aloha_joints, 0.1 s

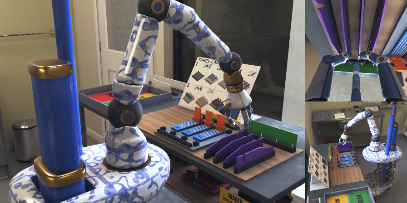R joints 20 12 1 120 5 32 -86, 480 -132 121, 29 -5 -96, 44 89 9, 23, tips 0 -20 147, 17 10 147, -17 10 146. Torso joints 527. Base. Camera -420 -849 553, 55 79 -29, 82 -58 -2
[0.342, 0.201, 0.011, 2.099, 0.088, 0.554, -1.495, 0.16, 0.000, -0.020, 0.147, 0.017, 0.010, 0.147, -0.017, 0.010, 0.146, 0.527, 0.000, 0.000, 0.000]

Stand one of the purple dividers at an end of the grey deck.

[0.529, 0.215, 0.060, 2.098, 0.171, 0.562, -1.980, 0.16, 0.000, -0.020, 0.146, 0.017, 0.010, 0.147, -0.017, 0.010, 0.146, 0.527, 0.000, 0.000, 0.000]
